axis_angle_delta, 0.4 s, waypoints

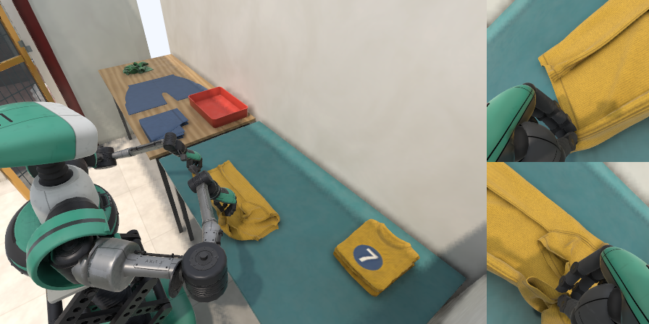R 464 -100 913, -16 0 -99, 99 -1 -16, 0, tips 17 47 121, 24 55 125, 4 54 124, -12 50 122, -27 52 109. L 484 223 850, -15 -1 -99, -99 -1 15, 0, tips 16 -47 120, 18 -60 126, 4 -53 124, -13 -51 122, -27 -54 109. Base. Camera 200 -684 1717, 40 64 -66, 84 -55 -2

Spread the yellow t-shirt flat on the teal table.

right position: 3.6 0.0 0.0; rotation: 0.02 1.00 0.01 5.5; thumb: 0.3 2.5 -1.4; index: -0.4 -1.7 -0.8; middle: 0.1 -0.7 -0.3; ring: 0.0 0.1 0.0; little: 0.0 0.1 0.0
left position: 1.4 0.0 0.0; rotation: 0.02 1.00 0.00 5.7; thumb: 0.3 -2.3 -1.3; index: 0.2 2.1 -0.9; middle: 0.0 0.7 -0.4; ring: 0.0 -0.1 0.0; little: 0.0 0.0 0.0
base: 0.0 0.0 0.0
